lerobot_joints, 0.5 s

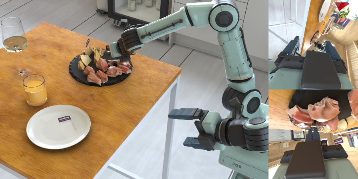R joints 25 -10 -38 104 -61 53 -84, -15 -668 44, -42 -56 -71, 79 -61 2, 7. L joints -32 28 13 87 39 44 18, 306 -250 137, -10 -89 -45, 12 -46 88, 94. Torso joints 291. Camera 1014 -2 864, -68 -38 -63, -51 86 2
{"right_j1.pos": 24.7, "right_j2.pos": -9.8, "right_j3.pos": -38.2, "right_j4.pos": 104.3, "right_j5.pos": -60.8, "right_j6.pos": 52.7, "right_j7.pos": -84.4, "right_grip.pos": 7, "left_j1.pos": -32.4, "left_j2.pos": 27.5, "left_j3.pos": 12.7, "left_j4.pos": 86.6, "left_j5.pos": 38.6, "left_j6.pos": 44.2, "left_j7.pos": 18.4, "left_grip.pos": 100, "t1.pos": 291.1}

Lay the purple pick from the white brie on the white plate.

{"right_j1.pos": 25.1, "right_j2.pos": -8.4, "right_j3.pos": -39.4, "right_j4.pos": 105.0, "right_j5.pos": -60.8, "right_j6.pos": 50.3, "right_j7.pos": -83.7, "right_grip.pos": 9, "left_j1.pos": -32.6, "left_j2.pos": 27.7, "left_j3.pos": 12.7, "left_j4.pos": 86.4, "left_j5.pos": 38.5, "left_j6.pos": 44.2, "left_j7.pos": 18.5, "left_grip.pos": 100, "t1.pos": 291.0}
